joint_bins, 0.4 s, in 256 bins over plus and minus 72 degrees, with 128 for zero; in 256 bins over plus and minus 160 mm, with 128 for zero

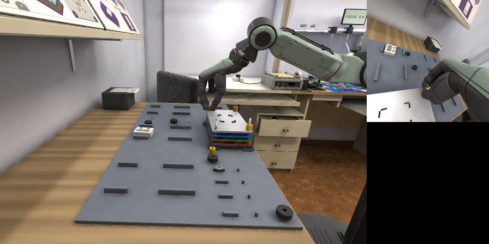R joints -10 2 109 -24 -80 37, 584 19 83, 4 -1 -100, 87 -50 4, 5, tips 20 43 149, 31 66 150, 8 68 150, -13 51 68. Torso joints 709. Base. Camera 570 716 281, 14 -92 -36, -99 -16 3

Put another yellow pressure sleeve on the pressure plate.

128 128 128 128 128 128 18 128 123 129 129 131 129 128 131 129 128 128 128 128 128 128 128
